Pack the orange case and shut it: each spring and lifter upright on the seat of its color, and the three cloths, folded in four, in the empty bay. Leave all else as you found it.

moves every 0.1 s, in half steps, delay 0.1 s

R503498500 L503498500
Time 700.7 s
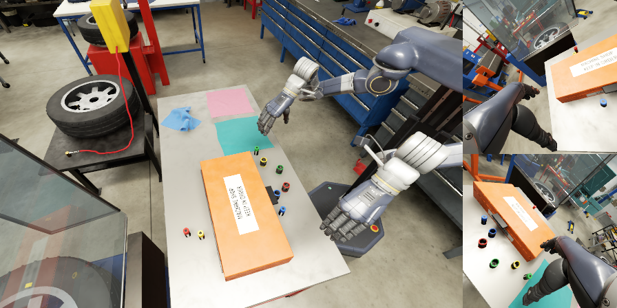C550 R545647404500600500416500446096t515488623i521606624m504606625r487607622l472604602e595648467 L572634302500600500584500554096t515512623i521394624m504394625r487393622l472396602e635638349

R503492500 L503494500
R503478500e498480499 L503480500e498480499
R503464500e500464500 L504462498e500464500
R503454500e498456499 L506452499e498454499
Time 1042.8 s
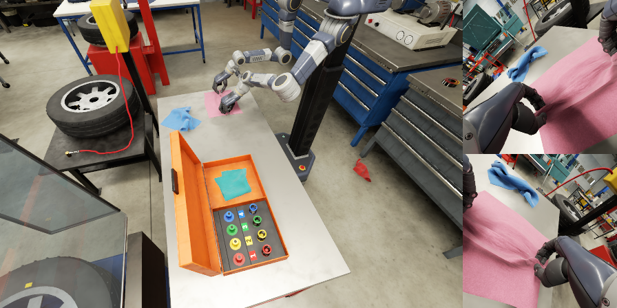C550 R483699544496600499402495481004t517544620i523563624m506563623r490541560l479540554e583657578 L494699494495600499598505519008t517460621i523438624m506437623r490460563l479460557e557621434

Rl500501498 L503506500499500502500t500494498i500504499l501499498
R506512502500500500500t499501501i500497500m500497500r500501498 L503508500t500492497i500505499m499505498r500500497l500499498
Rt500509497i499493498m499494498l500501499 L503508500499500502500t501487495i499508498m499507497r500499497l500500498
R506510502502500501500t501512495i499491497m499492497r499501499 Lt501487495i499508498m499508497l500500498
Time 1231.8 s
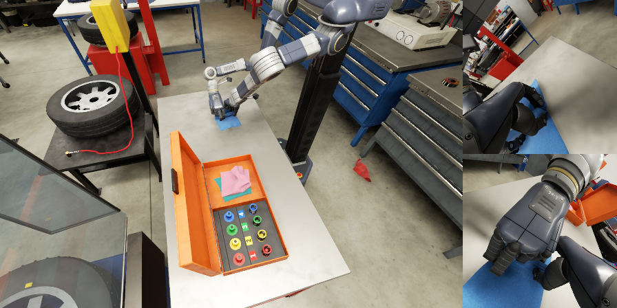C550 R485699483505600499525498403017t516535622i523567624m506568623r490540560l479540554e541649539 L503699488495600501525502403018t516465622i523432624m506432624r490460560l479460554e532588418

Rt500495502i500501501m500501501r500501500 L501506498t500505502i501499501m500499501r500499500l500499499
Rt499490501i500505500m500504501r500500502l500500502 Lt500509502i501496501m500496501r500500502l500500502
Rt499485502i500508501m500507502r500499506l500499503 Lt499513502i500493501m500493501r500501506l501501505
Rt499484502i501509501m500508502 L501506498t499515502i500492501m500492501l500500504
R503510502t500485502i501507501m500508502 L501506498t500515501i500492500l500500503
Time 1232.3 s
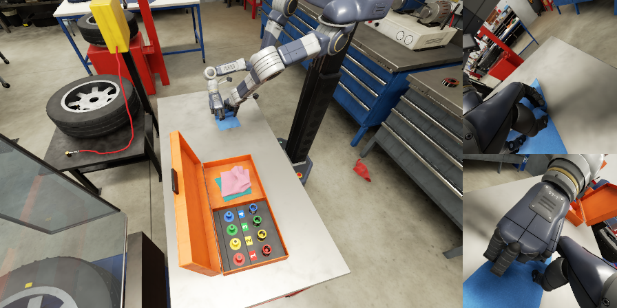C550 R485698483504600499525498403025t515529623i523570625m506570624r491540561l479540555e541649539 L503698488495600501525502403025t515470623i523430625m506429625r490460561l479460555e532588419

Rt500487501i501505500m500507501r500500502l500500502 L501506498t500514501i501494500m500497500r500500502l500500502
R503510502t500489501i500502500m500506501 Lt501512501r500500502
Rt500490501i500499500m500505501r499501502 Lt501510501
Rm500504501l500500502 Li500501500l500501501
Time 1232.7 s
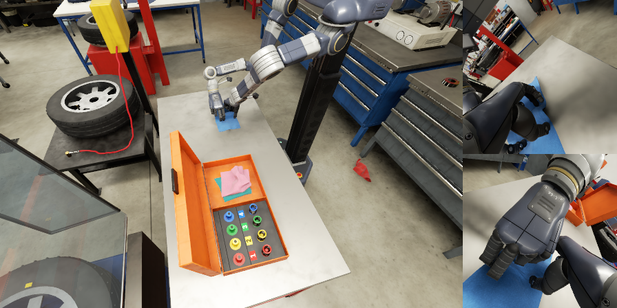C550 R484698483504600499525498403044t515518624i524578626m506576625r491540565l479539557e541649539 L503698488495600500525501403045t514483624i524422625m506424625r490460565l479460558e531588419

Rt500494500
Rt499496500 Lt501501500i499501500m500501500
Lt501491499i499503500m500504499r500499499l500500499
R503510505t500498500i500498500m500501501 Lt502483497i499506499m500507498r500500497l500500498
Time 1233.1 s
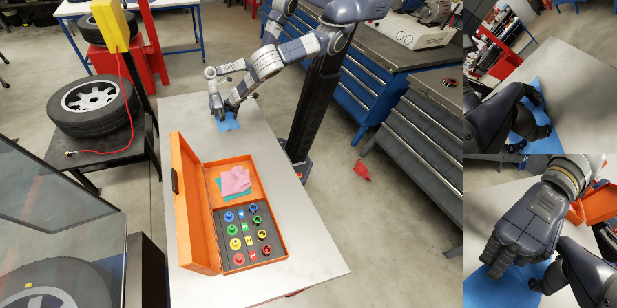C550 R484698483504600500525499403047t515515624i524576626m506577625r490541567l478539559e541649538 L503698488495600500525501403048t514486624i524423625m506424625r490460566l479461559e531587419

R505510504503500500500m500502501 Lt502480497i499508499m500508498l501500497
R505508504509500502500t500499500i500500499m500501500 Lt501488498i500505499m500505499r500500497l501499497
R505508504512500501500i500504500m500502500 Lt500497500i500503500m500502500r500500497
R502508507510500500500i500505500 Lt500503502m500501501r500500497l500500498
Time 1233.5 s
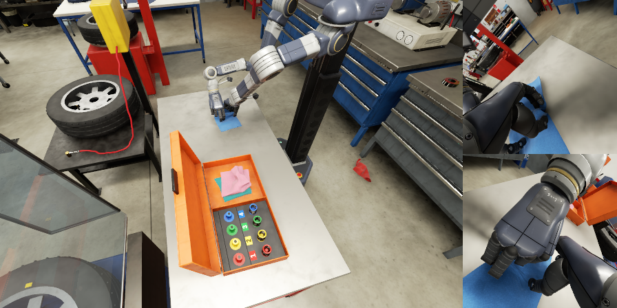C550 R484698483503600503525502403047t515514624i524575625m506578625r490541567l478539559e541649538 L503699488495600500525502403023t516469622i523429624m506432623r491460562l479461556e531588419

R503508510507500501500t500497500i500508500m500505501 Lt500504502m500500501r500500497l500500498
R503510510i499508500m500505501 Li501500501r499499498l500499498
R503510510t500496500i499509500m500506501 L501506498i501501501m500501501l500499500
R503510510498500499500t500497500i499508500m500506502 Lt500504501r499499501
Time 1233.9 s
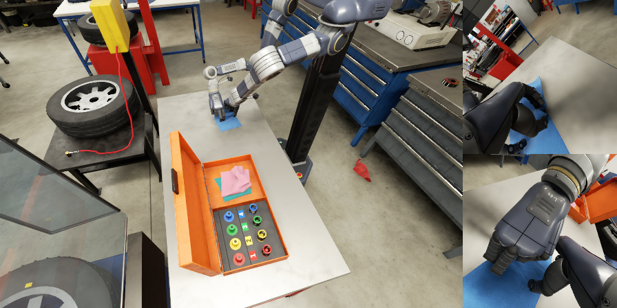C550 R484698484502600505525505403055t515512624i524582625m506582624r490541567l478539559e541648538 L503698488495600501525502403024t515470623i523430625m506432624r490460559l479460554e532588419

R503512510495500496500 Lr500500502l500501502
R502512507492502497500m501504502 Li500501500r500500503l500501502
R503512505494500498500i501499500 Ll500501502
R505510504495500496500i501497500 Lr500500502l501500502
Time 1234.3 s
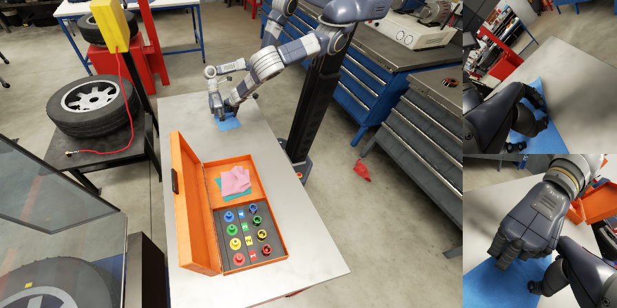C550 R484698485504600499524499403062t515510624i523589625m506585625r490541567l478539559e542649539 L503698488495600501525502403024t515471623i524431625m506433625r490460562l478460556e532588419

R503510502497500498500i501496500
R503510502 Lr500500501
Lr500500501l500500501
Rm499500500
Rt500501500i500499500m499500499 Lt500504501i500499500m500499500r500500501
R504510501t501511500i499494500m499495499r500500498l501500499 Lt500507501i500497500m500496500r500500501l500500501
Rt501521498i499490500m500490498r500500497l501500497 Lt500510501i500495500m500493500r500500502
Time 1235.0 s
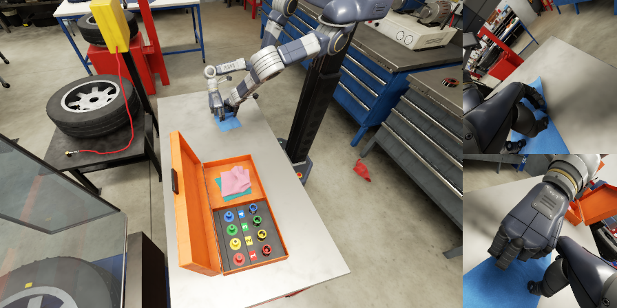C550 R484698485504600498524497403061t515509624i524584625m506587626r490541567l478539559e542649540 L503698488495600501525502403024t515471623i524431625m506433625r490460564l479460558e532588419

R506510499t502528496i499487499m500486498 Lt500511501i500494500m500493500l500500501
Rt502526494i499487498m500487497r500500497 L503506500i500496500
R505506497t501514497i500490498m500490498r500500497l501501498 Lt500508501
R504506498498500499500t500503500i500495500m500495500r500500498l500500498 Li500500501m500501500
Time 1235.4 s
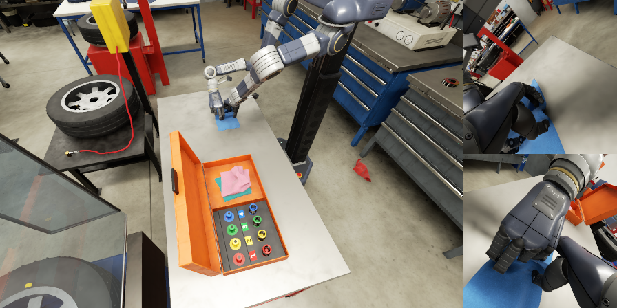C550 R484699484504600498524497403023t517534621i523571624m506574623r490540564l479539556e542649540 L503698488495600500525502403036t515477623i524426625m506426625r490460566l478460559e531588419

R504506498t499491503i500502501m500501502r500500501l500500501 Li500501501
Rt498483504i501507502m500504503l500499503 Lt501499500
R503506500t498482504i501508502m500506503r500501503l501499503 L502506497t501487498i500505499m500505499r500500498l501500499
R504508498i501505501m500503502r500500502l500500502 Lt502478495i499509498m500509497r500500497l501500497
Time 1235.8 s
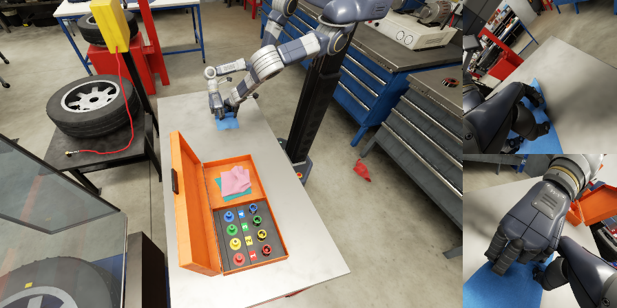C550 R484699484505600497524496403020t516534622i523568624m506570623r490540563l479539556e542649539 L503698488495600500525502403039t514480624i523426626m506427625r490460566l478460559e531588419

Rt499487502m500502501r500500502l500500502 Lt503475493i499512497m500511496
Rt499493502i500497500m500499501 Lt502482495i499510498m500509498r500500497
R503510502t499496501i500499500 L500504500t500495499i500505499m500504500r500500497l501500498
Rt500504500i500497499m500498499r500500499l501500500 Lt499504503i500500501m500501502l501499498
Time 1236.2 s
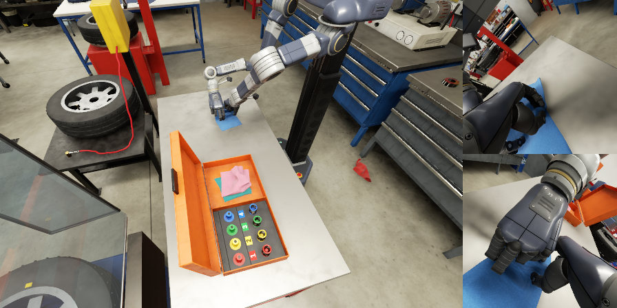C550 R485698483505600497524496403032t516526623i524573625m506572625r490540566l478539559e542649539 L503699488495600501525502403004t517456618i522437623m506437622r490460563l479460556e532588419

Rt500510498i499495499m500495498r500500497l501501498 Lt499507503r500500497l500499498
Rt500510498 Lt499507503i501498502m500499501l500500498
R504510501t500506499r500500497l501500497 Lt499505502m500499501r500499497l500500498
Rt500500501i500499500m500499501r500500497l501500498 Lt499504502i501497502r500499499l500499499
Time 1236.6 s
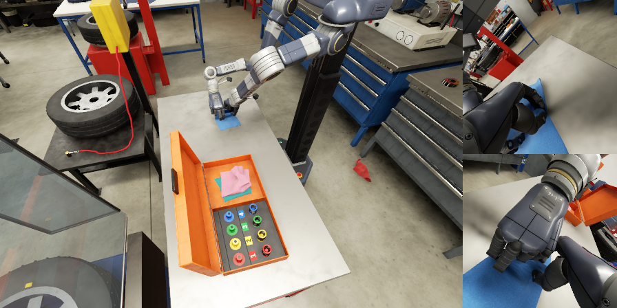C550 R484699483505600497524496403019t516534622i523568625m506568624r490540564l479539558e542649539 L503699488495600501525502403008t516461621i522439623m506438623r490460560l479460554e532588419

Rt500497501m500501501l500500498 Lt500504502l500500501
Rt500496501i501501500r500500497l500500498 Lr500500502l500500502
Rt500496502m500501501r500501498l500501498 L502506501t500503501r500500503l500501503
Rt499495502i500501501r500501500l500501500 Lr500500503
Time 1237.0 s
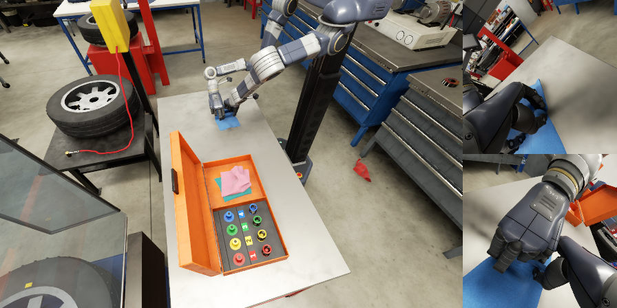C550 R485699483505600497524496403016t516535622i523567624m506566624r490540561l479539555e542649539 L503698488495600501525502403011t515464623i523438624m506437624r490459559l478460554e532588419

Ri500501501m500502501 Lt500503501m500500501r500500503l501501502
Rr500500502l500500502 Lt500503501
R503508502498500499500t499493502r500500502 Lt500505501i501496501m500499501r500500502l500500502
Rt500495502r500499505l500499504 Lt500507501i501497501r500500502l500500502
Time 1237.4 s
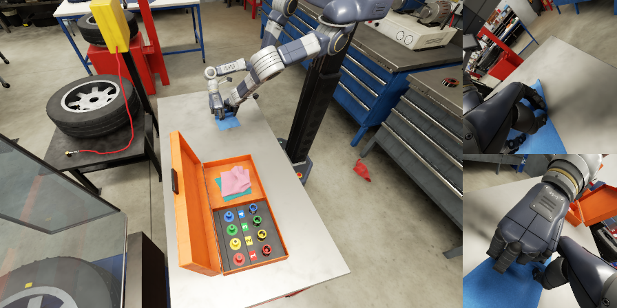C550 R485698483505600497524496403017t516535623i523568625m506567624r490541561l479540555e542649539 L503698488495600501525502403011t515464623i523438624m506437625r490459563l479461556e532588419

Rt500500501i500498499m500499500r500499503 Lt500507501m500498500
R502508504t500504499i500495499m500497499r500500499l501500500 L503504500t500507501i500497501r500500502l500500502
Rt500505499m500496499l501501497 Lt500507501i500496501m500498500
Rt501508497i499494499m500494499 L501506498t500503501i500499500m500501500r500501501
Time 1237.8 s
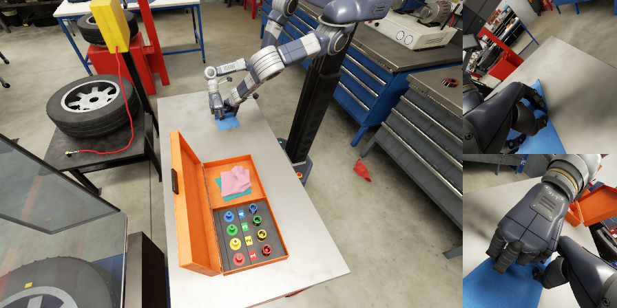C550 R484698483505600496524495403015t516536623i524566625m506566624r490540564l478539558e542649539 L503698488495600501525502403017t515468623i524437625m506436625r490459565l479461559e532588419

R504506501t501511496i499493498m500493498r500500497l500500498 L501506498t500499500m500501500
Rt501508497i499495499m500495499l500500498 Lt501492499i500503500m500504499r500500499l501500499
Rt500503500i500498500m500498500r500500497l500500498 Lt501486496i499507498m500506497r500500497l501500497
R503506502t500499501i500500501m500500501r500501497l500501498 Lt502485495i499507498m499507497
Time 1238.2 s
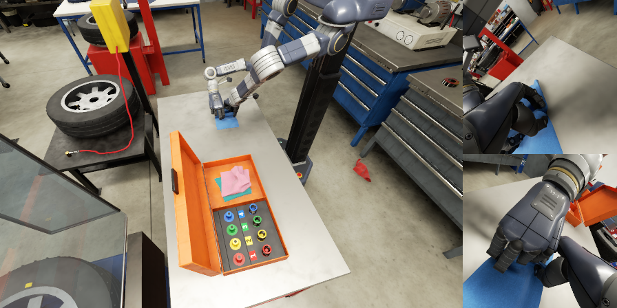C550 R485699483505600496524495403003t516543620i523560624m506561623r490540560l479540555e542649539 L503698488495600500525502403016t515468623i523437625m506436625r490460566l479461559e532588419

R503508502t499497501m500501501l500501498 Lt501492498m500504499r500500497
Rt499496502i500501501l500501498 Lt500500501i500499501m500500501r500500497l500500498
Rt499495502m500501501r499501499l500500499 Lt500503501m500499501l500500498
Rt499495502i501502500m500502501r499501501l500499501 L503506500t500504501i501498501m500499501r500500497l500500498
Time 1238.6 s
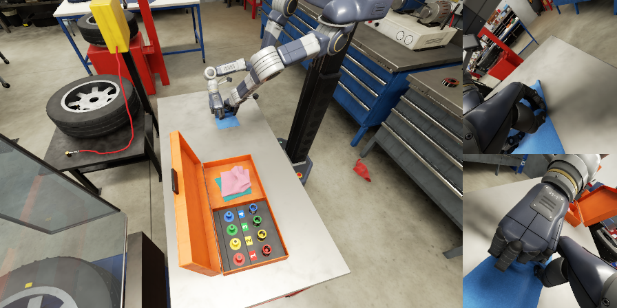C550 R485699483505600496524494403004t516541621i523560624m506561623r490541558l478541552e542649539 L503699488495600501525502403002t516459621i523442623m506441623r491460562l479460556e532588419

Ri501502501r500500502l501499502 Lt500504501i501498501l500499498
Rt499495502l500500502
Rt499493502m500501502r500499504l501499502 L501504498t499504502i501497502m500499501r499500501l500500501
Rm500503501r500499507l500499506 Lt499505502i501496502m500498501r499500507l500501506
Rt499500500i500499499m500500501r500499505l501499504 Lt500497500i500499501m500502500r500500505l500501504
